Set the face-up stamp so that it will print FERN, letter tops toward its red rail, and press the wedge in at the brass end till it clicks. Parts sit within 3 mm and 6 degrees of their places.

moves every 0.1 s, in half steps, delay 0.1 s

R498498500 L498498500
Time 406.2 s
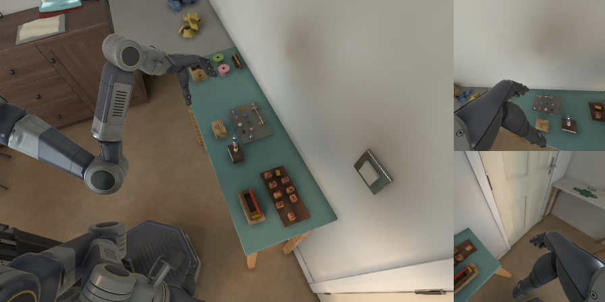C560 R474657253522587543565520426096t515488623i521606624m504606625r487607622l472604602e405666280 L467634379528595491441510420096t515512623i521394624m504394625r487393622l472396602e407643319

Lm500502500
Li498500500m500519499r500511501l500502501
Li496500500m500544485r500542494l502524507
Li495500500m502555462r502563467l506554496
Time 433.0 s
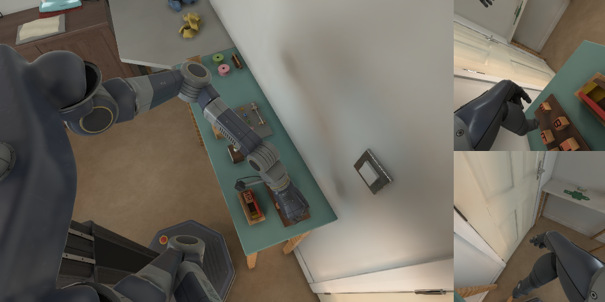C560 R519657230530587538549520415096t515488623i521606624m504606625r487607622l472604602e456666269 L534699306538592512469501595021t516478624i515428626m506457574r490460566l478461559e460633384

hold
hold
L491516495502502500500e503500496
L489532491502504500500
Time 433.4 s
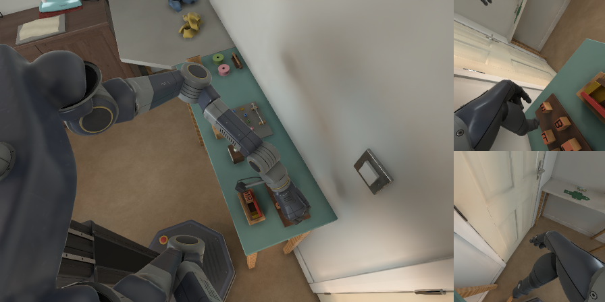C560 R519657230530587538549520415096t515488623i521606624m504606625r487607622l472604602e456666269 L534700306538592512469500595021t516478624i515428626m506457574r490460566l478461559e461633383

L491534493
L494530497
L496520499
L498514500
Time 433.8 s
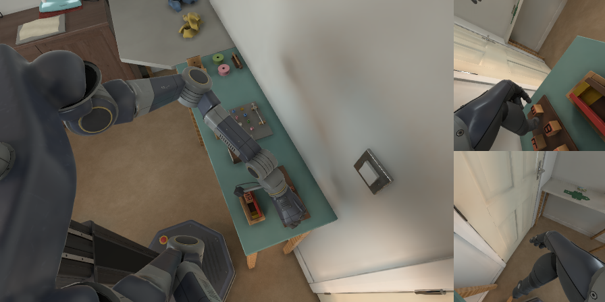C560 R519657230530587538549520415096t515488623i521606624m504606625r487607622l472604602e456666269 L533707305538592512471500596021t516478624i515428626m506457574r490460566l478461559e460636381

hold
hold
hold
Lt500495500i500506500
hold
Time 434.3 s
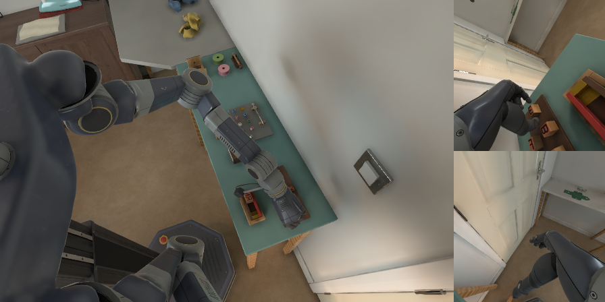C560 R519657230530587538549520415096t515488623i521606624m504606625r487607622l472604602e456666269 L533708305538592512471500596021t516478624i515428626m506457574r490460566l478461559e460637381

Lt499495500i500506500
Lt499496500i500507500
Lt499496500i500506500
Lt500496500i500507500
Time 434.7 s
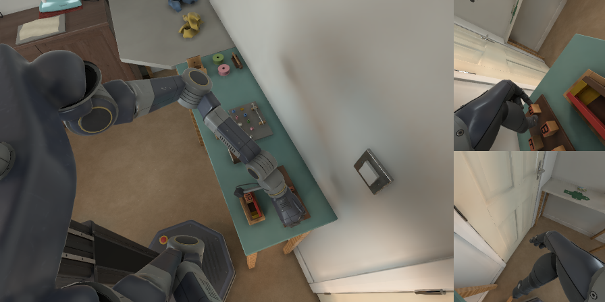C560 R519657230530587538549520415096t515488623i521606624m504606625r487607622l472604602e456666269 L533708305538592512471500596011t515472625i515436626m506457574r490460566l478461559e460637381

Lt500499500i500504499
Lt501493498i501509497m500500499r500500499l501500499
Lt502486496i503514495m500500497r500500497l501500497
Lt502481494i503517494
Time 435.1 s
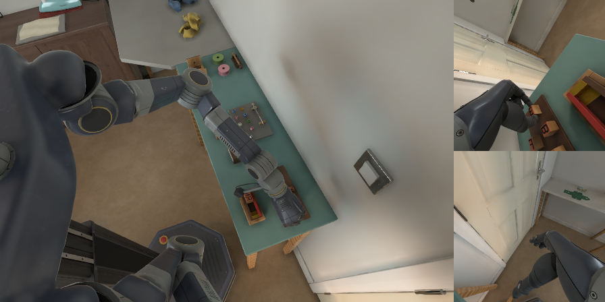C560 R519657230530587538549520415096t515488623i521606624m504606625r487607622l472604602e456666269 L533708305538592512471500596009t515472625i515439626m506457574r490460566l479461559e460636381

L498486500m500500497r500500497l501500497
L498464500t502481494i502517494m500500497r500500497l501499498
L488448502502514500500m500500497r500500497l501500498
L469444508504536501500t502482495m500500497r500500497l500500498
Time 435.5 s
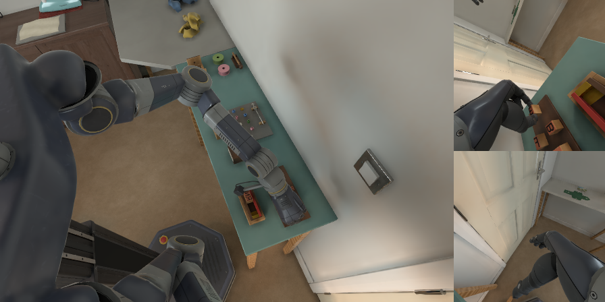C560 R519657230530587538549520415096t515488623i521606624m504606625r487607622l472604602e456666269 L533703305538592512472500596008t515471624i516439626m506456570r490460561l479460555e460635382

L455456514508556501500
L448476517510568501500m500500497r500499497l500500498
L444492518508574499500
L444498518508574499500m500500497l500499498
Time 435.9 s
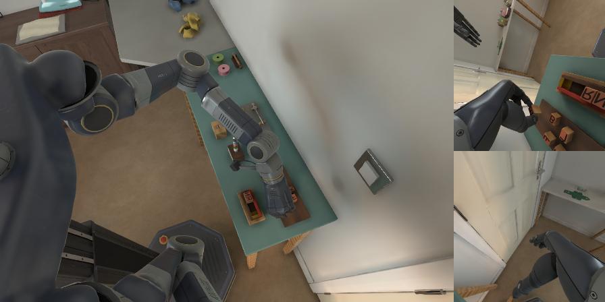C560 R519657230530587538549520415096t515488623i521606624m504606625r487607622l472604602e456666269 L523696308541591500515493599008t515471624i515439626m506456566r491460558l479460553e460626388

L444500518510574497500m500500497r499499499e496502503
L444500518509574495500e506492499
L446502517507574495500m500499498r499499499l500499499e508490499
L446502515507574495500e510490497
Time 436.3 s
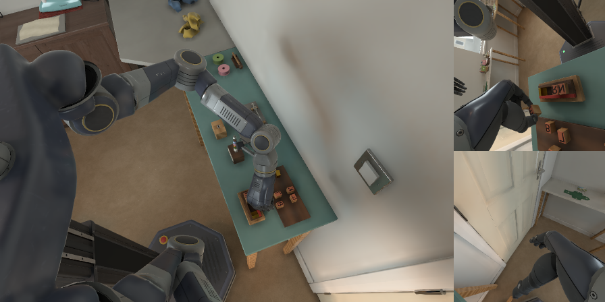C560 R519657230530587538549520415096t515488623i521606624m504606625r487607622l472604602e456666269 L511696312540590483564486575008t515470624i515439626m506456563r490459557l479459551e458627390

L450504515507568493500e511492494
L457508514505556493500r500498499l500499500e509494495
L469514510504540497500e507498495
L482520504502522500500e505504493
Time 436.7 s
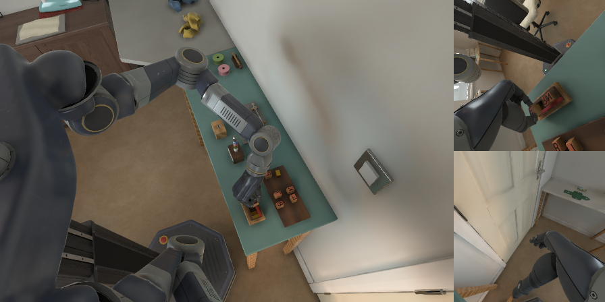C560 R519657230530587538549520415096t515488623i521606624m504606625r487607622l472604602e456666269 L501697314533589470590479537008t515470624i515439626m506455562r490457556l478458551e459625389

L492518501500510500500
hold
hold
hold
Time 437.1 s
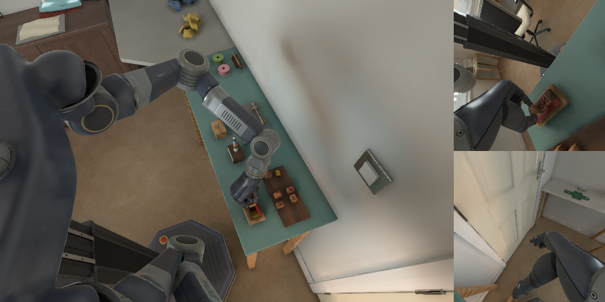C560 R519657230530587538549520415096t515488623i521606624m504606625r487607622l472604602e456666269 L500700315531589467593479530008t515470624i515439626m506455562r490457556l478458551e460626388

L498502500502500500500
L496506501502502500500
L496508501
L496508499
L496506499
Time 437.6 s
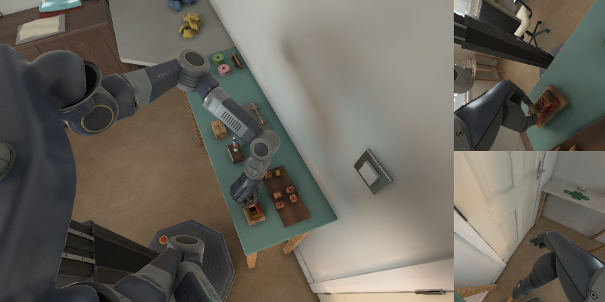C560 R519657230530587538549520415096t515488623i521606624m504606625r487607622l472604602e456666269 L499701315530590468593479529008t515470624i515439626m506455562r490457556l478458551e460626388

L494504499
L494502501497500506500
L500502502494500517500
L504504503493502525500
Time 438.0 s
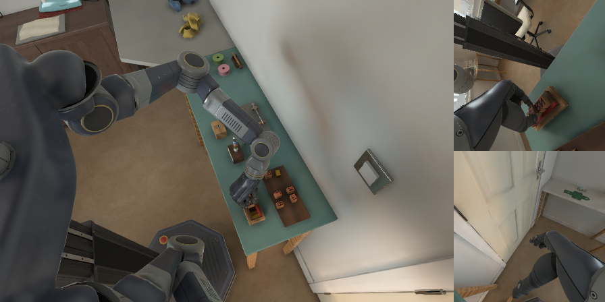C560 R519657230530587538549520415096t515488623i521606624m504606625r487607622l472604602e456666269 L499702315527590466594483530009t515471624i515439626m506455562r490457556l478458551e460627388

L507504505493502525500
L504504503494500519500
L500504502
L498504500
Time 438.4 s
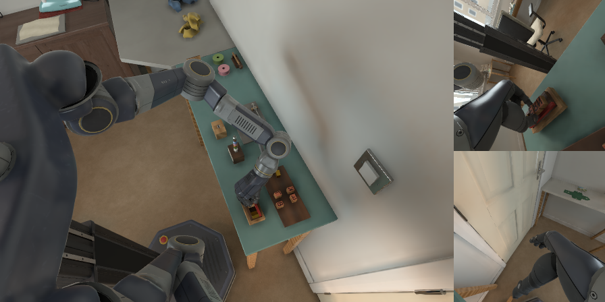C560 R519657230530587538549520415096t515488623i521606624m504606625r487607622l472604602e456666269 L500704316512592462595500530008t515471624i515439626m506455562r490457556l478458551e463630383

hold
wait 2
Lt501491498i502509498
Lt500501500i500501500
Lt500502500i500499500
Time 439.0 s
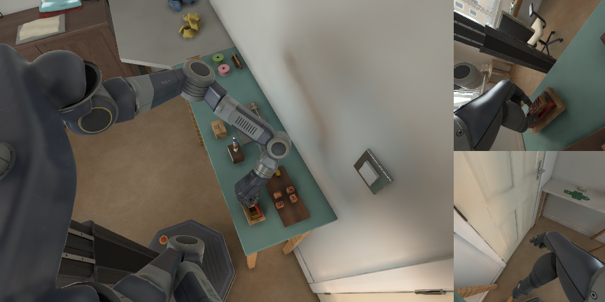C560 R519657230530587538549520415096t515488623i521606624m504606625r487607622l472604602e456666269 L500704316512592462595499530009t515471624i516439626m506455562r490457556l478458551e463630382

Lt500502500i499497500
Lt500503500i499496500
L500496500t500507500i499491500m500500502r500501502l500501501
L500478500500496500500t500505500m500501507r500504504l501502505e503486508
